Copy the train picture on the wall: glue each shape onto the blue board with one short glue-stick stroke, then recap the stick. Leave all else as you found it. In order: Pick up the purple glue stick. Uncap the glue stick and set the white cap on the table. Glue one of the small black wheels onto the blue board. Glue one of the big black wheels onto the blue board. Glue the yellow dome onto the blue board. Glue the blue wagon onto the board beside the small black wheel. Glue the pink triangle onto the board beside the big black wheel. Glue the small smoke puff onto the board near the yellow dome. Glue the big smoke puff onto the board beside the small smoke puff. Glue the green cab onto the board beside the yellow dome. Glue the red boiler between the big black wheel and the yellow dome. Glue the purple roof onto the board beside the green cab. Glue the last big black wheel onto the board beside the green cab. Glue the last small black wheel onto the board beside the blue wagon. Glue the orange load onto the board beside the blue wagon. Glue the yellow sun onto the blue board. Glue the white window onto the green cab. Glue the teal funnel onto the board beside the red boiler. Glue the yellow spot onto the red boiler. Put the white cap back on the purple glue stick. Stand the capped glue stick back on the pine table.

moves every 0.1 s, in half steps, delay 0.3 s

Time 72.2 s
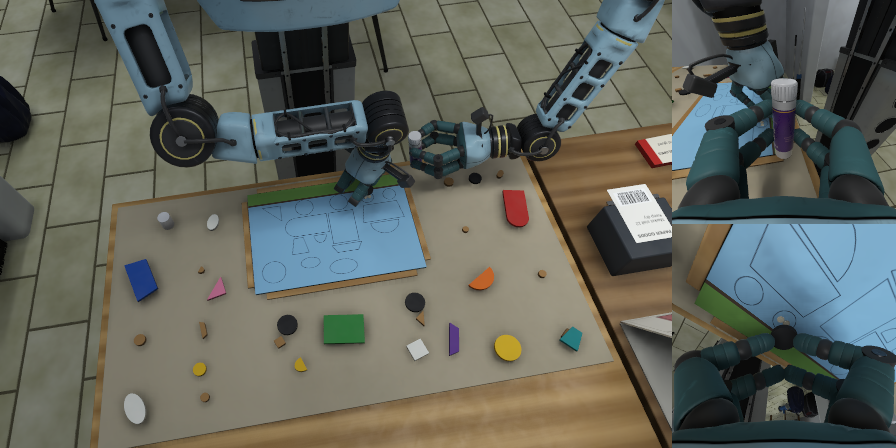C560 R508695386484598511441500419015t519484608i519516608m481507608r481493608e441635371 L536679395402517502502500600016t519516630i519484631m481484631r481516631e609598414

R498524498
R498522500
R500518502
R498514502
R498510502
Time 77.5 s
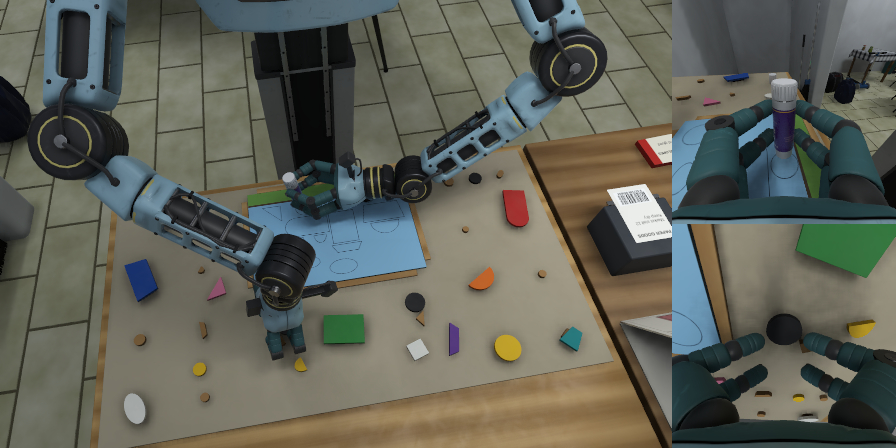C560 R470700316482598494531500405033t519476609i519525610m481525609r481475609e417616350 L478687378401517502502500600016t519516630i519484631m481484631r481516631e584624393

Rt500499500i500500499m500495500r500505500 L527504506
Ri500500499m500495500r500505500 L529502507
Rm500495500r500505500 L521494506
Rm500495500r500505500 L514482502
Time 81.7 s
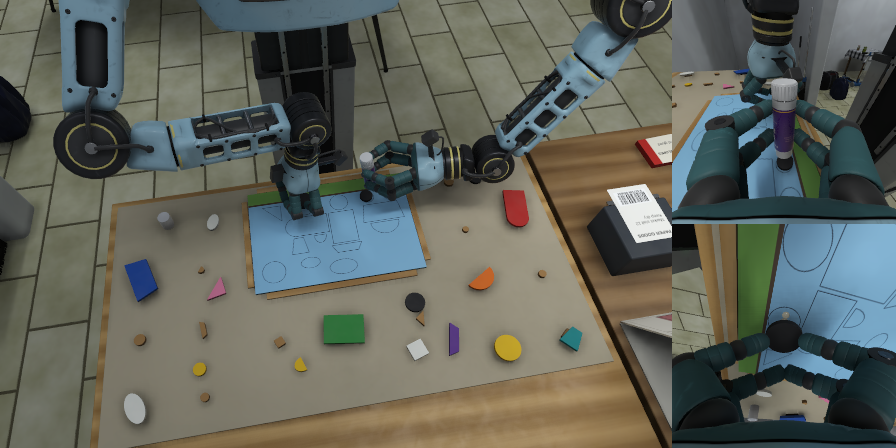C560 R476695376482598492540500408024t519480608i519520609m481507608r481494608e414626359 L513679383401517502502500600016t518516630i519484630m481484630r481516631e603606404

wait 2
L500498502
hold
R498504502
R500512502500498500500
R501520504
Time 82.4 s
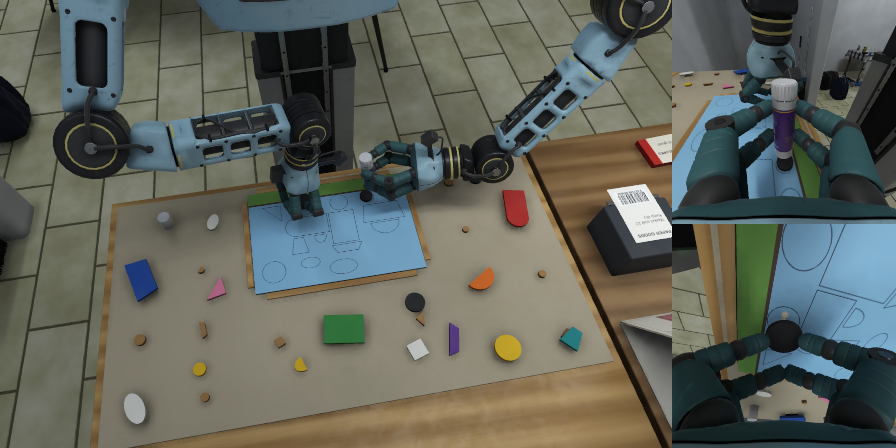C560 R476695376482598492540500408024t519480608i519520609m481507608r481494608e414626359 L513679383401517502502500600016t518516630i519484630m481484630r481516631e603606403

R501522504
R500518502
R498514502500500498500
R498512502
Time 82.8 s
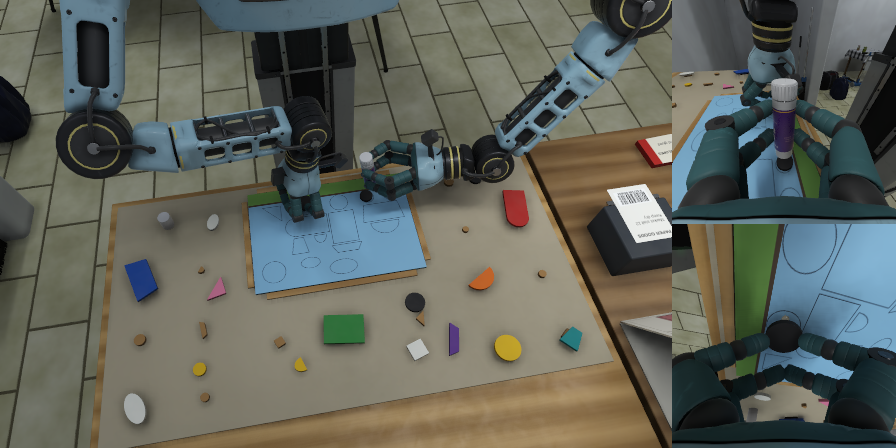C560 R476698376482598492541500409024t519480608i519520609m481507608r481494608e414626360 L513679383401517502502500600016t518516630i519484630m481484630r481516631e603606404

R498512502
hold
R500504502
L498500502
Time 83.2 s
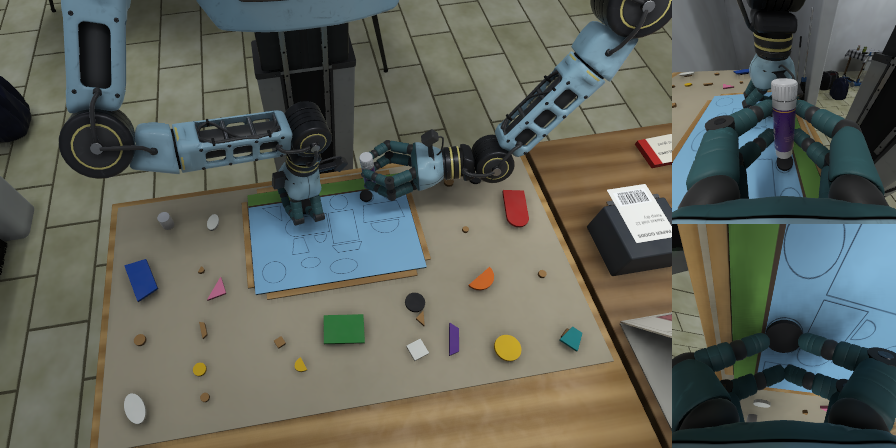C560 R476700376483598492541500409024t519480608i519520609m481507608r481494608e414627361 L513679383401517502502500600016t518516630i519484630m481484630r481516631e603606404

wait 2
R498500502t500501500i500499499m500499499r500501499
Rt500500501i500500501m500501500r500501500
R498496502t500498500i500502500m500502500r500498500
R498494500t500496501i500504501m500504500r500495500
R498486500t500495501i500505501m500512500r500487500
R499478496500496500500t500497500i500503500m500514500r500484500
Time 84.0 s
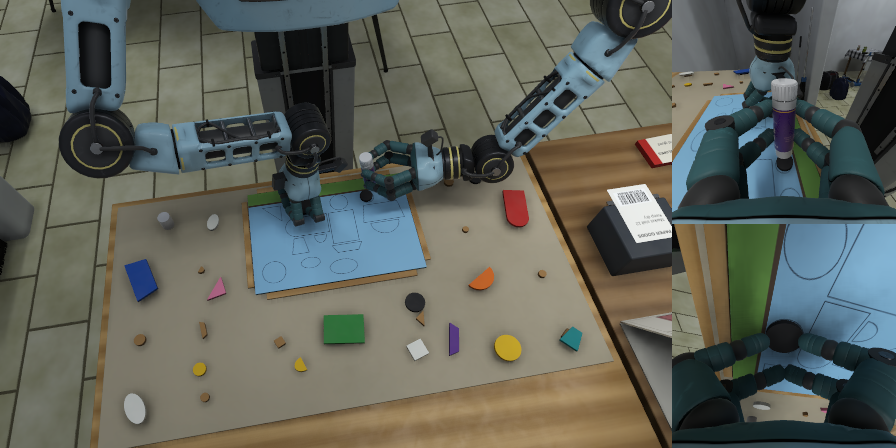C560 R476701376483598492541500409024t519480608i519520608m481507609r481494608e414627361 L513679383401517502502500600016t518516630i519484630m481484630r481516631e603606404

R502462478502486500500t499500500i500501500m500512500
R503450454502472498500t500501500i500499500m500507500 L496498499
R505454418505452497500r500497500 L487498492
R506464388505434495500t500505500i500495500m500495500r500505500e484434447 L473498479
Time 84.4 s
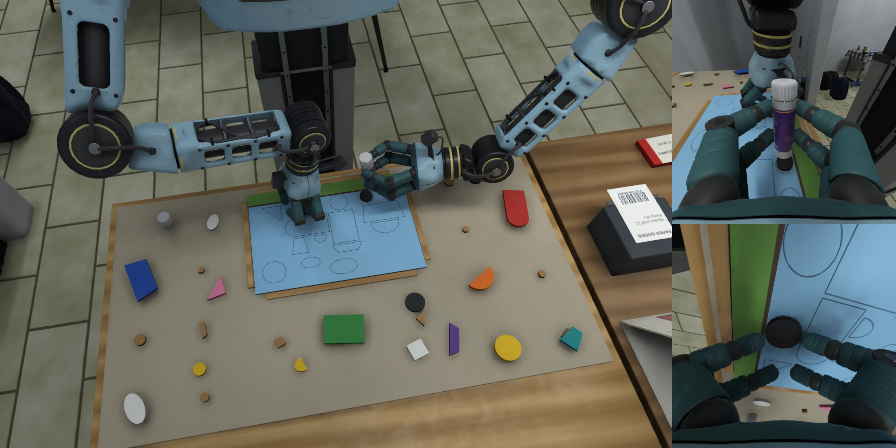C560 R476699376483598492541500409033t519476609i519524609m481516609r481484609e414626360 L513679383401517502502500600016t518516630i519484630m481484630r481516631e603606404

R507478371505424495500i500495500m500495500r500505500 L454496462
R508488367505422497500t500505500i500495500 L440496448
R509496372503424496500t500504500i500495500m500496500r500504500 L427498437
R509498374501424496500t500502499i500498499m500497499r500502499 L422500434498500498500
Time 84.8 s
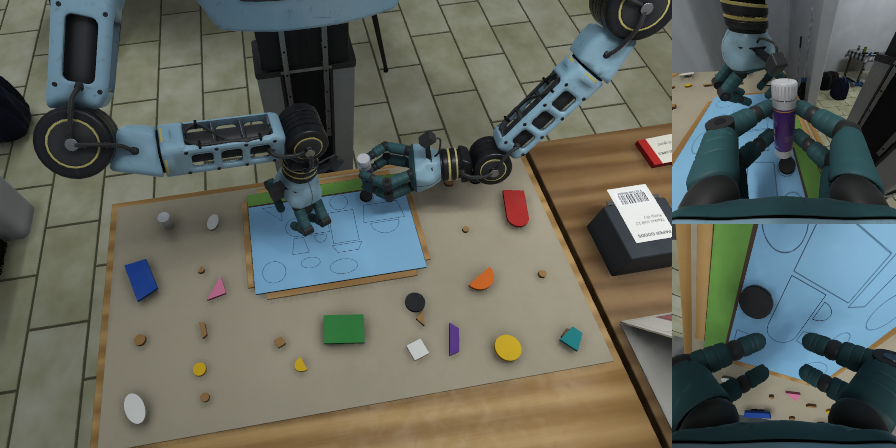C560 R477691363487599491563501423030t519477609i519523609m481522609r481478609e412619354 L511679382401517502502500600016t518516630i519484630m481484630r481516631e602607402

R508498374499424496500t500502500i500498500m500498500r500502500 L422504434
R508498374497422495500t500502499i500498499m500498499r500502499 L427508437
R509498370496420497500t500500501i500500501m500500501r500499501e520466477 L439512450
R510502366494418497500i500499501r500500501e530472479 L456514462
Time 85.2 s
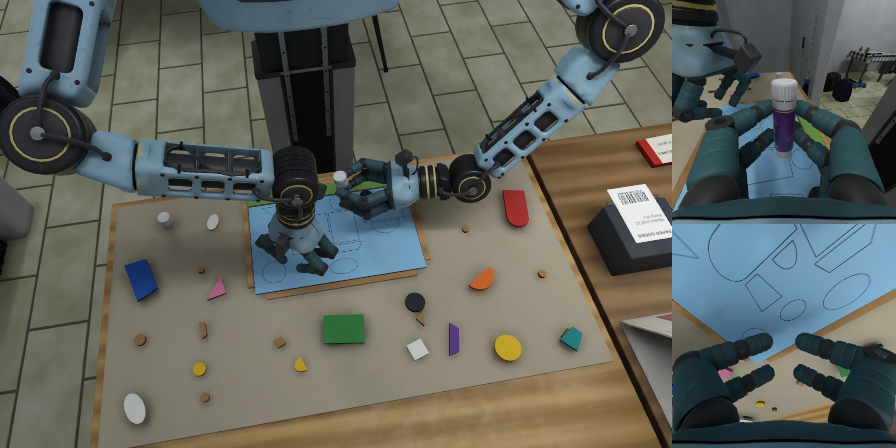C560 R479690340494599489592501460018t519483609i519517609m481517609r481483608e411609347 L499679371401517502502500600016t518516630i519484630m481484630r481516631e596611394

R510512366492420499500t500500501r500500501 L475508480
R508524376490426498500
R506530402490440498500 L498500500
R503528430492456499500 L500500502
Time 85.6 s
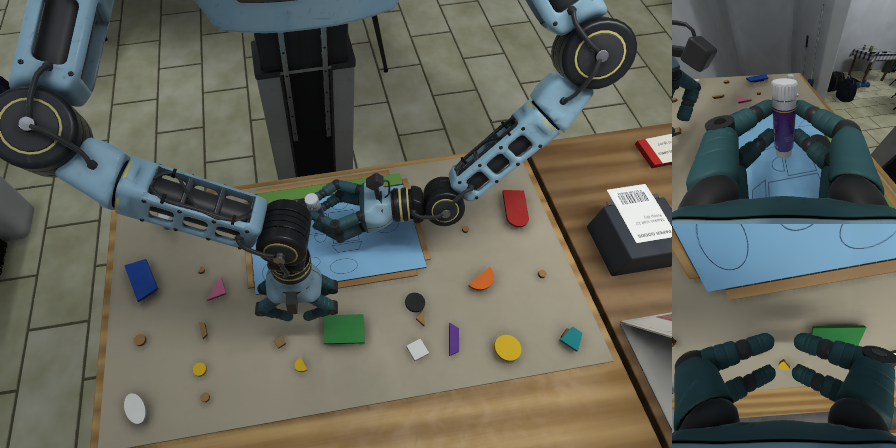C560 R481690316502599487600499507017t519484609i519517609m481516609r481483609e414603343 L488681361402517502502500600016t518516630i519484630m481484630r481516631e587615387

R502518464494474499500
hold
R500502500
hold
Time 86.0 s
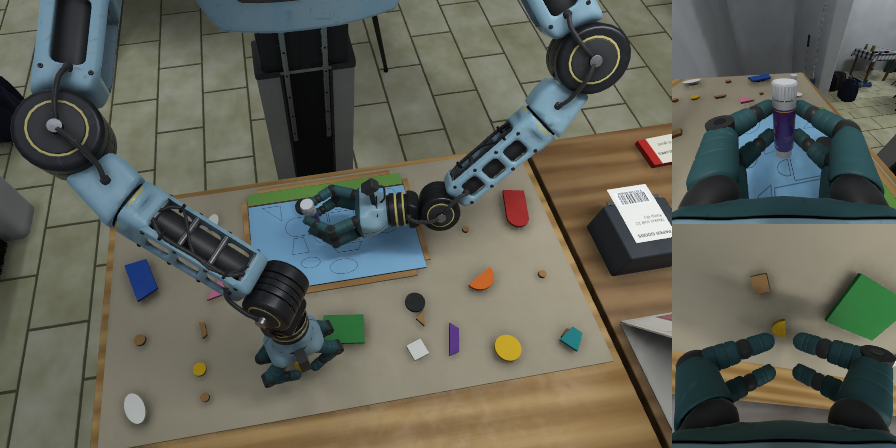C560 R483695297508598485590499544016t519484609i519516609m481516609r481484609e421604342 L487681360402518502502500600016t518516630i519484630m481484630r481516631e586616386

hold
hold
hold
hold
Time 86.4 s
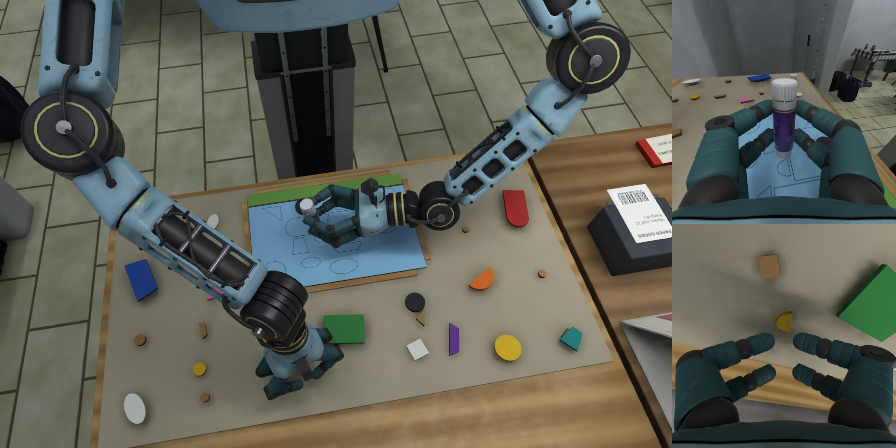C560 R483696295509598484587500549016t519484609i519516609m481516609r481484609e423605342 L487681360402518502502500600016t518516630i519484630m481484630r481516631e586616386

R499500504
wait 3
R500508502 L500512502
R500520502 L500524502
R500526502 L500534500
R500526502 L498536502
R500520500 L498530502
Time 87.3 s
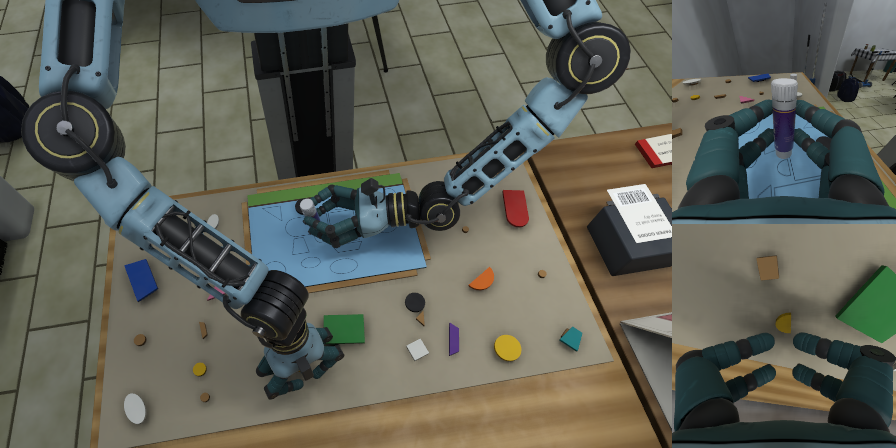C560 R483697295509598484587500549016t519484609i519516609m481516609r481484609e423605343 L487682360402518502502500600016t518516630i519484630m481484630r481516631e586616386

R500516502t500505500i500495500m500495500r500505500 L502522502500500500500
L512512504
Rt500505500i500495500m500495500r500505500 L523504506
Rt500500499i500500499m500495500r500505500 L521492506
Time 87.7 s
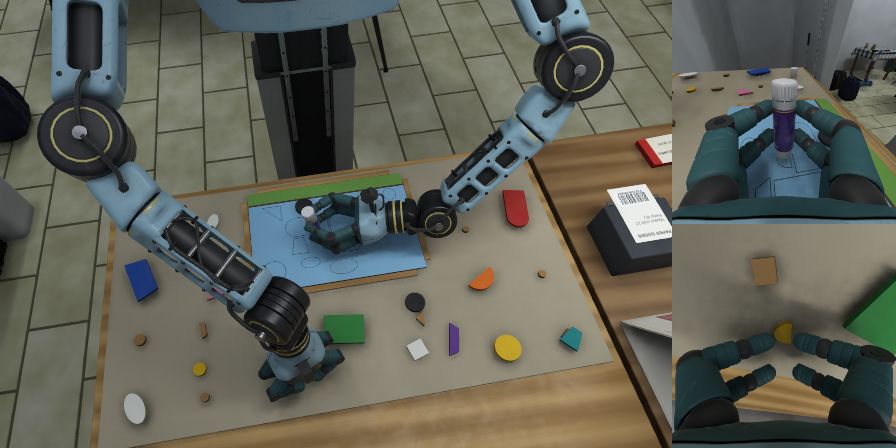C560 R483701295509598484587500549016t519484609i519516609m481516609r481484609e425608344 L487688360402517502502500600016t518516630i519484630m481484630r481516631e582620386

Ri500500499m500495500r500505500 L516482503
Rm500495500r500505500 L506474501
Rm500495500r500505500 L508472501
Rt500501500i500498499m500499499r500501499 L525468506
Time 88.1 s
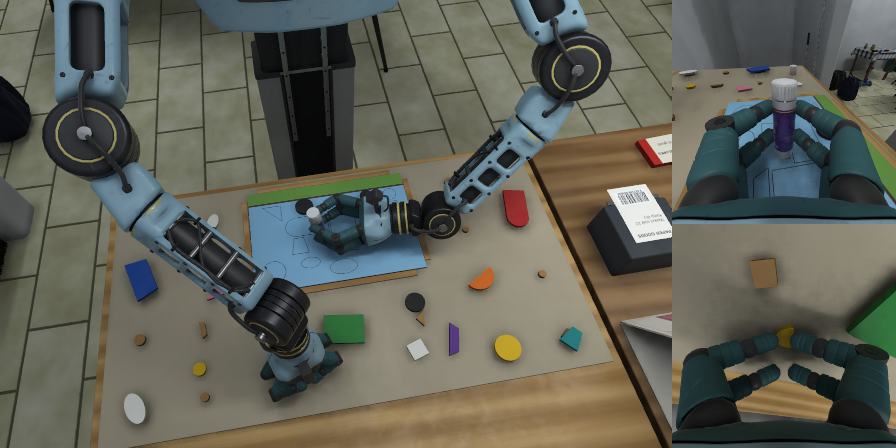C560 R483702295509598484587500549009t519488610i519513610m481511609r481489609e426608344 L489689361402517502502500600016t518516630i519484630m481484630r481516631e583620387

R498498502t500502499i500496498m500498497r500501498 L553466511
L587468516
R500498502t500502499r500502498 L609474518
R500498502 L601482516
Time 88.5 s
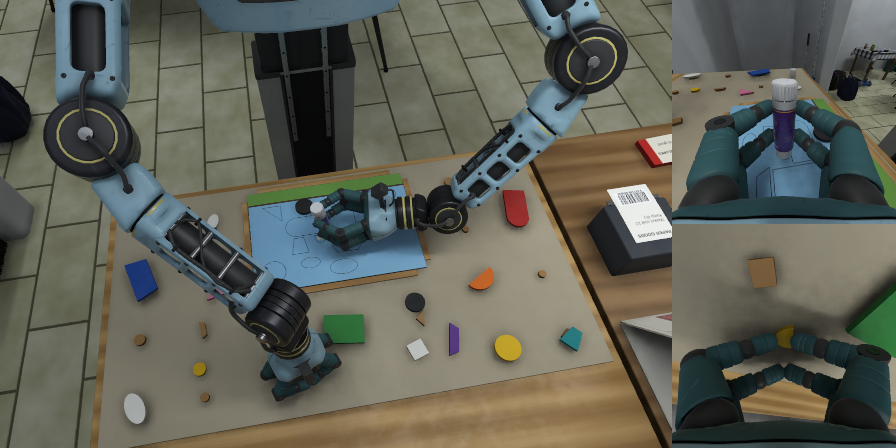C560 R483702295509598484587500549010t519487609i519513609m481507610r481493610e426608344 L492684360402518502502500600016t518516630i519484630m481484630r481516631e587616387

Rm500498499 L575488512
R498496502 L539494508
R498496502500500500500t500502499
R498496502 L502498502
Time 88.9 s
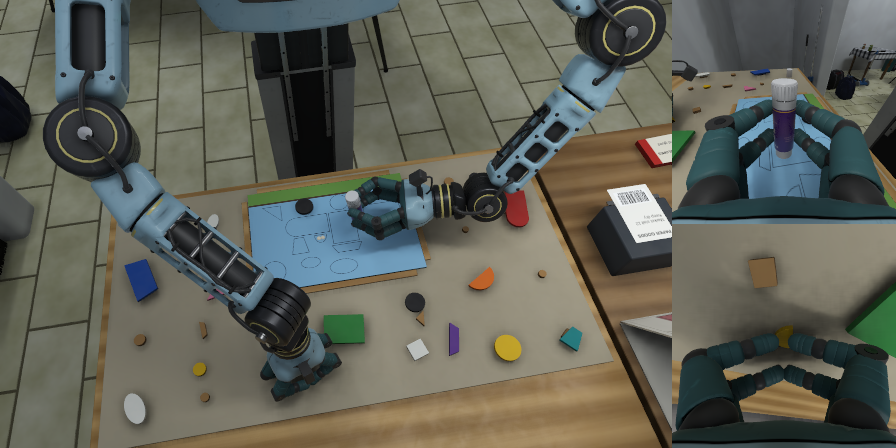C560 R483702295509598484587500549007t519488608i519511608m481506608r481493608e426608344 L508680363402518501501500600016t518516630i519484630m481484630r481516631e597609393

R500494502
R499482504
R500468510500496500500
R503452533502484502500e470468487
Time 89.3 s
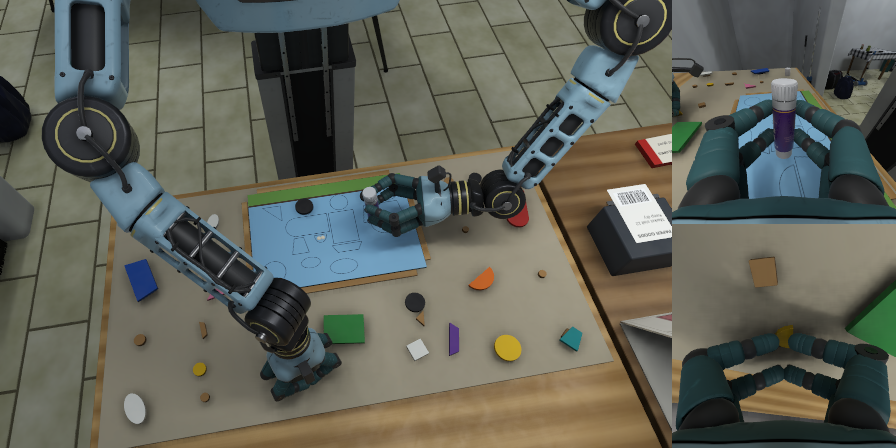C560 R483702295509598484587500549007t519488608i519512608m481506608r481493608e426608344 L514679364402517502502500600016t518516630i519484630m481484630r481516631e599607395

R506442562502468502500 L498500502
R512450599504448503500
R517464629504432503500
R521480643504424503500
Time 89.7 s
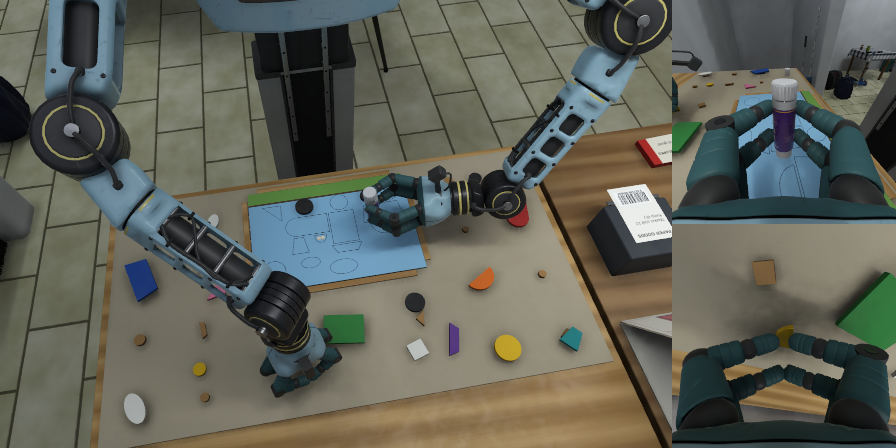C560 R484697297509598484586500552007t519488608i519512609m481506608r481493608e423605343 L514679364402517502502500600016t518516630i519484630m481484630r481516631e599607395

R522490648504422503500e486490500
R522498650504420501500e496494499
R522504652504418501500e506498499
R522512650502420498500e514508500
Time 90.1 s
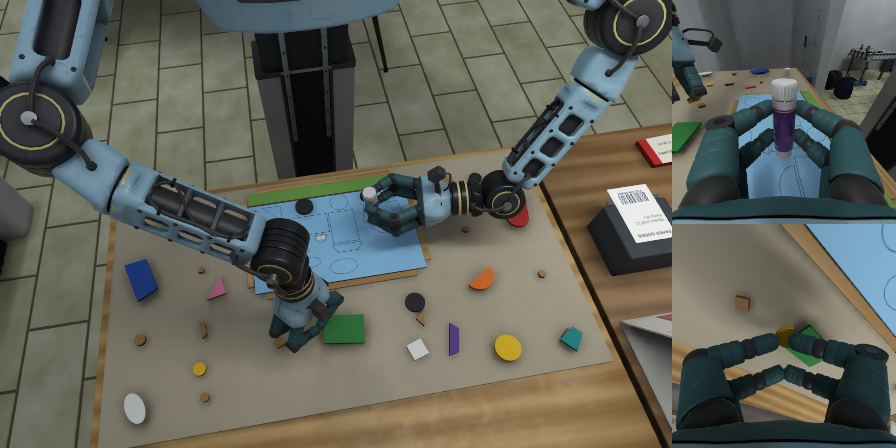C560 R487690316513599489562501579007t519489608i519512609m481506608r481493608e414601342 L514679364402517502502500600016t518516630i519484630m481484630r481516631e599607395

R521520643501424496500e524516502
R517526620501438496500
R511526591501452496500
R505520554501472496500
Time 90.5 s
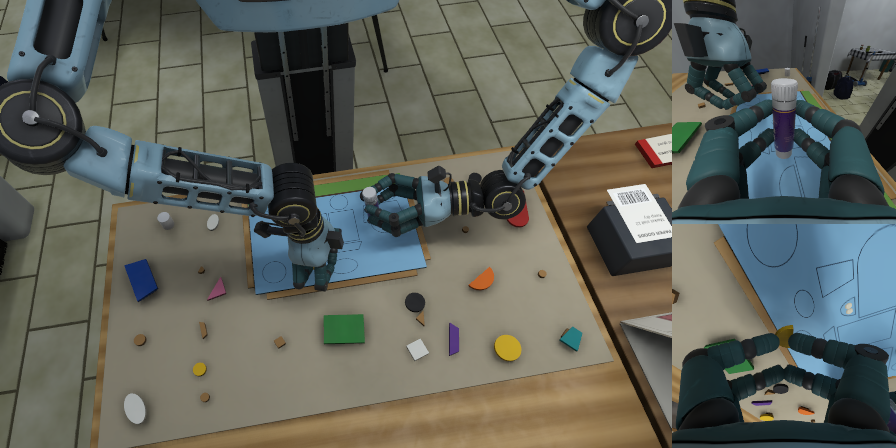C560 R491690342516599497518500598007t519489608i519512609m481506608r481493608e415600342 L514679364402517502502500600016t518516630i519484630m481484630r481516631e599607395

R502510527
hold
hold
hold
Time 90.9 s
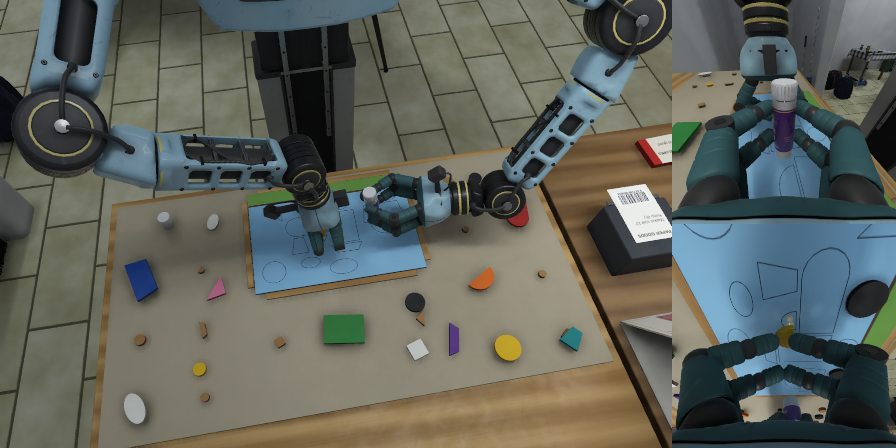C560 R494695360518598502486501599007t519489608i519512609m481506608r481493608e419604342 L514679364402517502502500600016t518516630i519484630m481484630r481516631e599607395

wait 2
R498498500
Rt500501500i500497498
R498498500
Li500536477
hold
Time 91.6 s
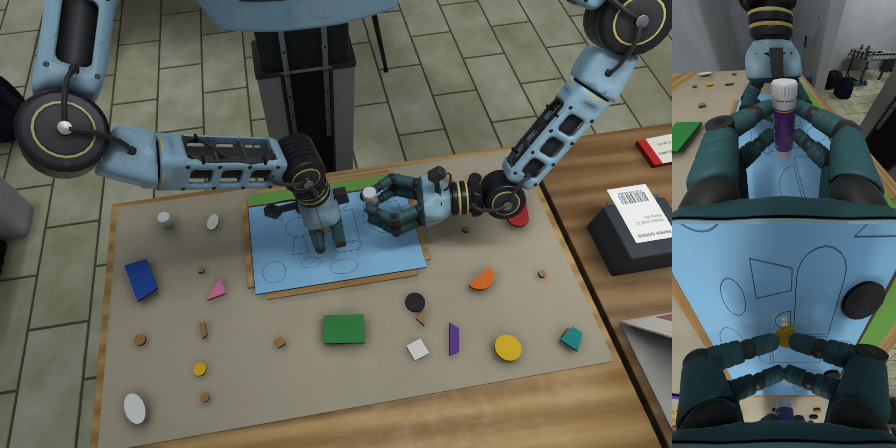C560 R494695361519598503485500599007t519489608i519512609m481506608r481493608e419604343 L514679364402517502502500600016t518516630i519484630m481484630r481516631e599607395

hold
R496510499
R494520499
R496524499
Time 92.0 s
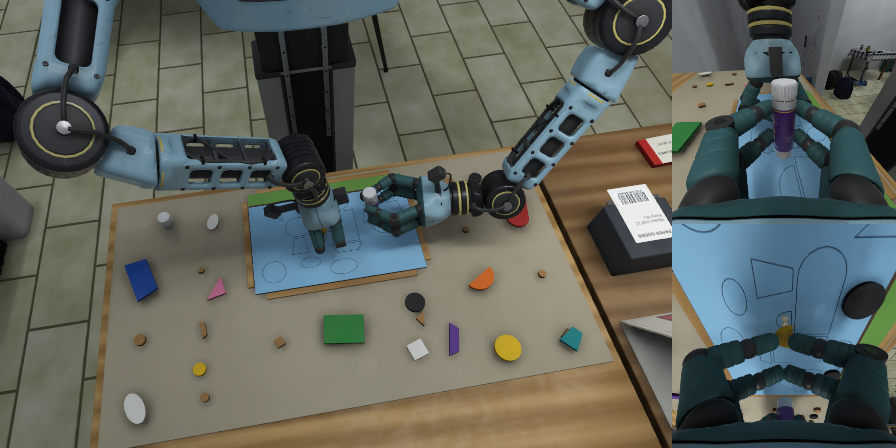C560 R494695361519598503485500599007t519488609i519511608m481506608r481493608e419604343 L514679364402517502502500600016t518516630i519484630m481484630r481516631e599607395

R498522502
R500518502500500500500
R498514502
R498510502
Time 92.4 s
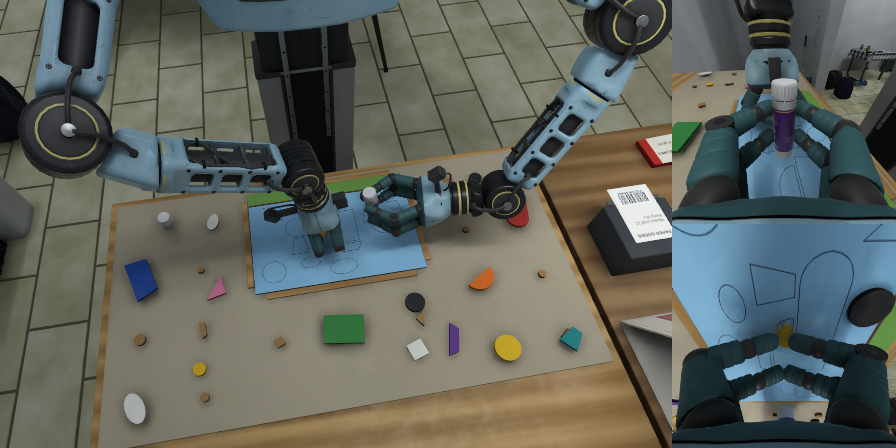C560 R493698360519598503485500599007t519488609i519511608m481506608r481493608e419605343 L514679364402517502502500600016t518516630i519484630m481484630r481516631e599607395

R498508502
R498506502
hold
hold
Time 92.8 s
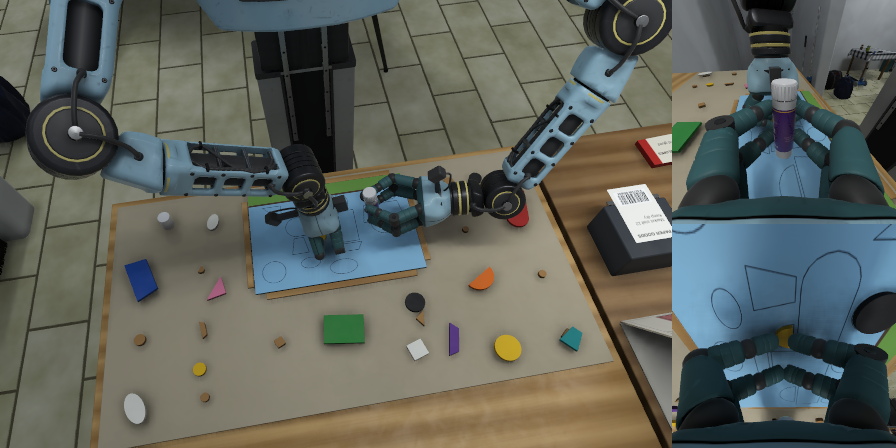C560 R493701360519598503485500599007t519488609i519511608m481506608r481493608e420607344 L514679364402517502502500600016t518516630i519484630m481484630r481516631e599607395

R498502502i500499500m500499500 L502502523
R498500502t500500501i500500501m500499500r500499500 L507506546
R498498502t500498500i500502500m500502500r500498500 L509510558
R498494502t500499500i500501500m500501500r500499500 L509514556
R498486502t500497500i500503500m500503500r500497500 L504510537
